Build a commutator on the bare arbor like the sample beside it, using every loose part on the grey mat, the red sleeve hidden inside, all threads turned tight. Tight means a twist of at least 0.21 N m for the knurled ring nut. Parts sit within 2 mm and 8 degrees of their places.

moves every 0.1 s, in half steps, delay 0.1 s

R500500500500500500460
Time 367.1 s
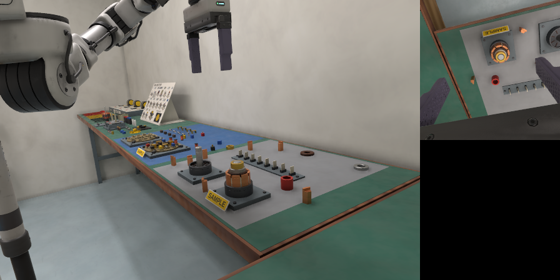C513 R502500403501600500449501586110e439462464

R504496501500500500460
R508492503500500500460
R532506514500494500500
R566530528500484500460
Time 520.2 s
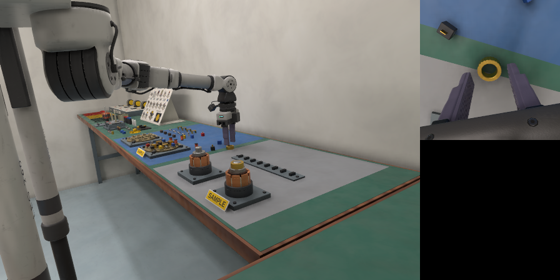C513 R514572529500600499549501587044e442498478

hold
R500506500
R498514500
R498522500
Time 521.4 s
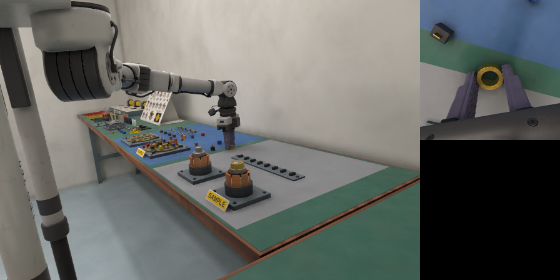C513 R514577529500600500549500587031e442500478

R500482500
R496460491
R492440478
R481422450500498500500
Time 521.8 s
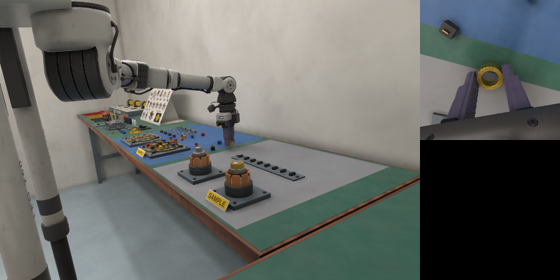C513 R514571528500600500549500587031e441498478

R472416422
R463424402500498500500
R459436391
R456448384498496502500e423466478
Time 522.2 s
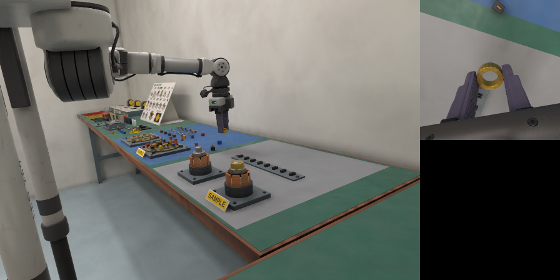C513 R508554511501600501548498588031e427487476

R457456382e429468475
R455466380498496500500e434468472
R454474376e438472470
R454486376498498500500
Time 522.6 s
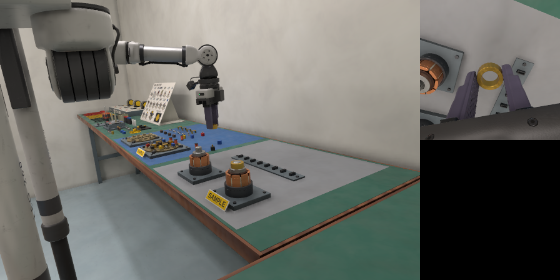C513 R498545486501600501546498589031e411479471

R455498378498498502500
R462518395
R472534420498498500500
R484538454
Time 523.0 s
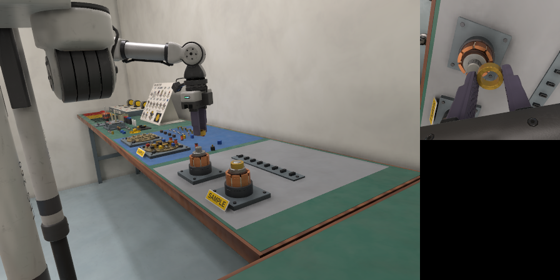C513 R489547463500600501545499589031e401475465

R493530480
R499516494
hold
R500500500
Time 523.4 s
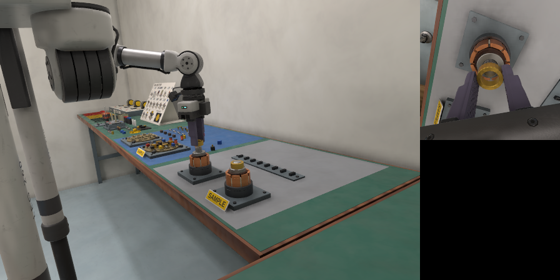C513 R488552458501600501544499590031e399477465

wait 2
R500504500
R500508502
R500510502
R500510500
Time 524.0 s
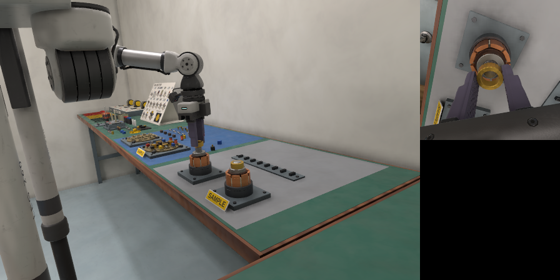C513 R488553458501600501544499590031e399478465

R500512500
R500512500
R500508500
R500506500
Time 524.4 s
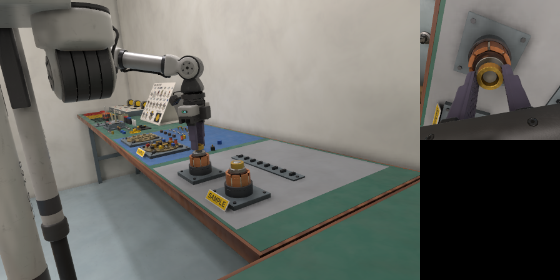C513 R488555459501600500544499590031e399479466

hold
hold
R500504500500550500500
R500504500500600500500e498514502
